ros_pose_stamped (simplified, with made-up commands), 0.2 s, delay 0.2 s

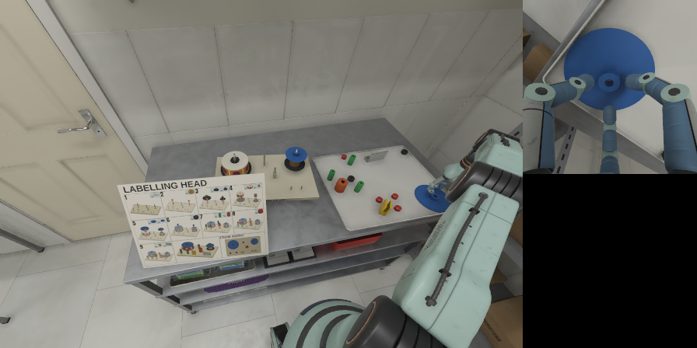R 359 -611 896, 0 0 -100, 97 24 0, 43, tips 0 -30 146, 25 15 147, -26 15 146. Base. Head -12 50. Camera 44 194 1564, 63 -14 -76, -21 -98 0
pose: {position: {x: 0.3594, y: -0.6109, z: 0.8958}, orientation: {x: 0.614, y: 0.789, z: -0.003, w: 0.000}}
gripper: {position: 0.0430}
thumb: {thumb_x: 0.0000, thumb_y: -0.0296, thumb_z: 0.1464}
index: {index_x: 0.0254, index_y: 0.0147, index_z: 0.1468}
middle: {middle_x: -0.0256, middle_y: 0.0146, middle_z: 0.1462}
base: {forward: 0.0000, left: 0.0000, turn_left: 0.000}
head: {pan: -0.212, tilt: 0.865}

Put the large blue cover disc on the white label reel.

pose: {position: {x: 0.3601, y: -0.6123, z: 0.8759}, orientation: {x: 0.614, y: 0.789, z: -0.003, w: 0.001}}
gripper: {position: 0.0436}
thumb: {thumb_x: 0.0000, thumb_y: -0.0298, thumb_z: 0.1464}
index: {index_x: 0.0253, index_y: 0.0145, index_z: 0.1468}
middle: {middle_x: -0.0258, middle_y: 0.0146, middle_z: 0.1461}
base: {forward: 0.0000, left: 0.0002, turn_left: 0.000}
